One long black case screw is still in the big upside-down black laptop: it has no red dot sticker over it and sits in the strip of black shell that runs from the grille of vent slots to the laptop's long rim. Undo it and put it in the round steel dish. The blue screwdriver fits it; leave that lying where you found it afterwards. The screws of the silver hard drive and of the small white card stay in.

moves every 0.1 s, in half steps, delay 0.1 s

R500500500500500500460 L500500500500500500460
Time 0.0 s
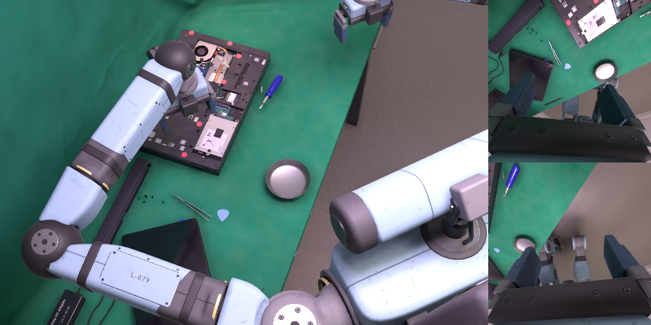C561 R555809502500600500592500540094e654776488 L461807447500600500592500540094e411774361

R488510502500506500460 L502502504500514498460
R470528504500516500460 L507506509499534492460
R448552507500528500463 L514510518498560486470
R427570509500540500500 L521514525497586480500
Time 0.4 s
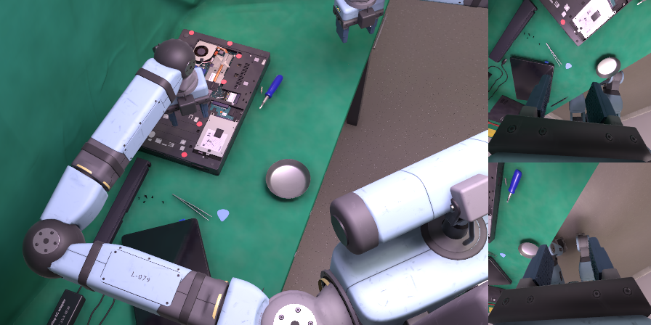C561 R549815503500600500596500529052e648779489 L463808449506600498599495515037e412776363

R416582509500546500500 L524516529501598476500e512520533
R414584509500548500500 L524518527505600473500e512524531
R414582509500548500500 L524514527508600471500e514530534
R412582509502548502500 L524516527512600468500e516528532
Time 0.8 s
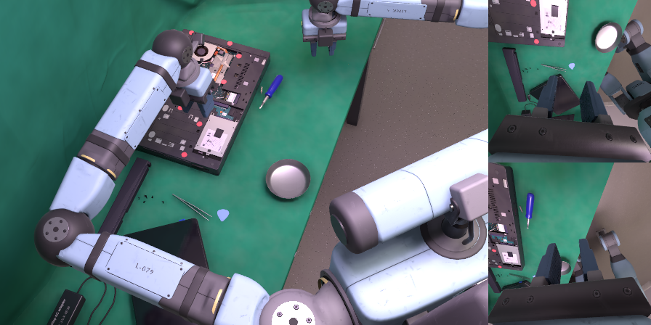C561 R530833505501600499600499493029e629787488 L468812456522597490579477443036e415781371

R415584511502546502500 L524516527518598465500
R417584511502546500500 L524514527521596463500
R426582507502540500500 L524514527525594462500
R440580506500528502500 L524516527529594460500e522538533
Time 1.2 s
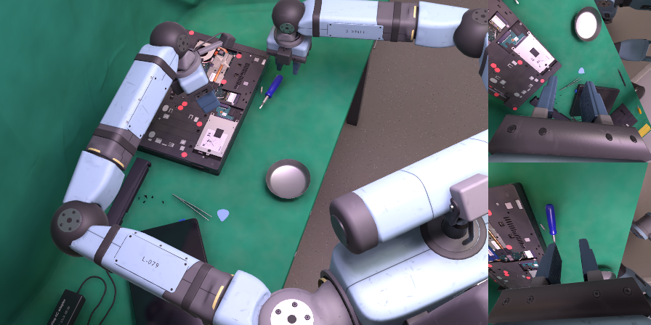C561 R512851507501600500592499460029e609797483 L473815462539591483511477403036e419790378

R458572505500518502500 L526514527533590457500e524540533
R470558504502512502500 L526514529537588457500e526540533
R482536502502506502500 L524514527541586454500e528540533
R492514501 L524512527544582452500e530542532
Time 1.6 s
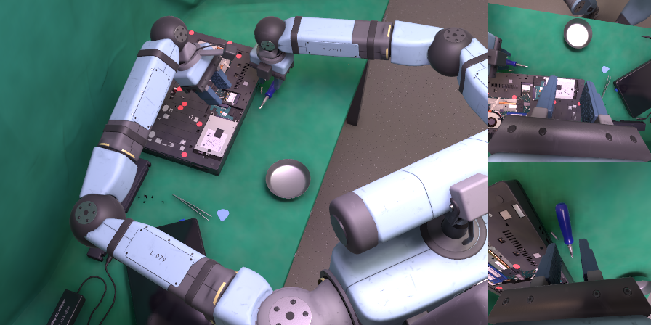C561 R505864507500600500587500451029e601802479 L478818467551582476450506414036e423796384

L524514527548578451500e532544530
R500500500500500500500 L524514527552576451500e534540532
L519512524547564456500
L514508518536548467500
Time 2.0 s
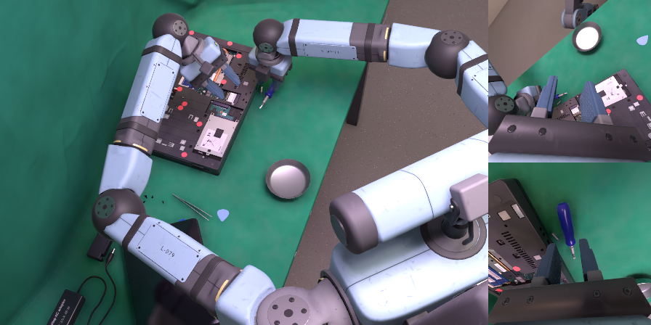C561 R505865507500600500587500451029e600803478 L483821474565570469424558471036e432807392

L509506511522530481500
hold
L500500500502502498500
hold
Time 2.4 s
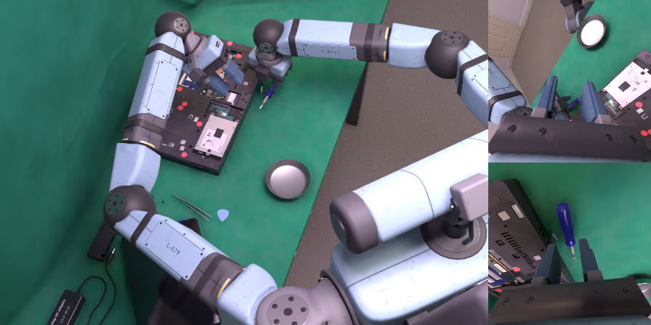C561 R505865507500600500587500451029e600803478 L485822476567567467427567488036e434809394

hold
R500510500
R500526500500502500500
R500538500
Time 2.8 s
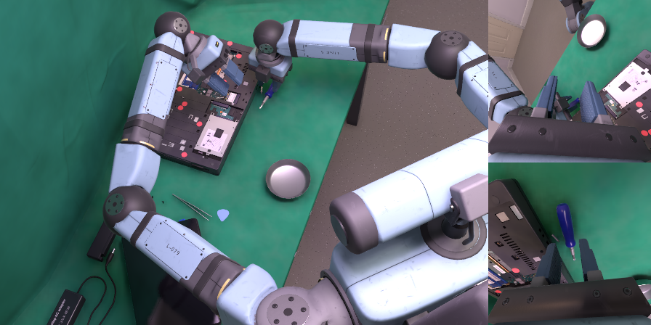C561 R505867507500600500587500450029e599805478 L485822475567567467427567488036e434809394

R502542500
R502536500
R500524500 L502500500
R500514500
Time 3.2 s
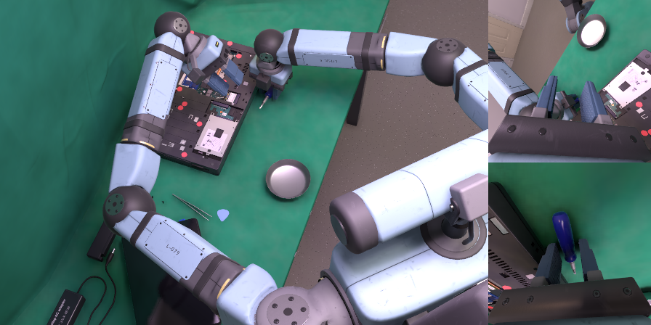C561 R505875507500600500587500450029e598808477 L485822476567567467427567487036e434809394

R500508500
hold
hold
R500500498500500500471
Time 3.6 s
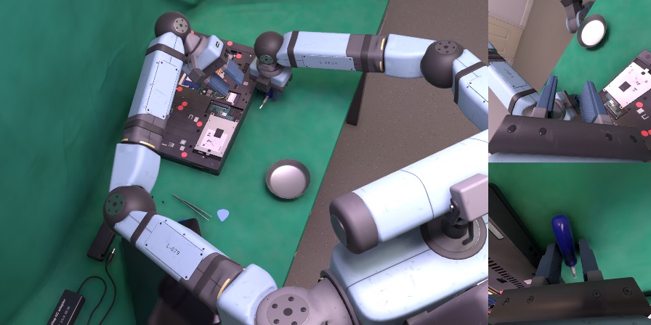C561 R505876507500600500587500450029e598809476 L485822476567567467427567487036e434809394

hold
R500500500
hold
hold
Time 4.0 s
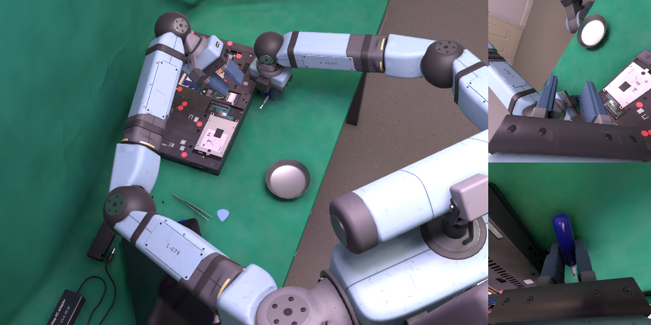C561 R505876507500600500587500450019e598809476 L485822476567567467427567487036e434809394

hold
hold
hold
R500488500
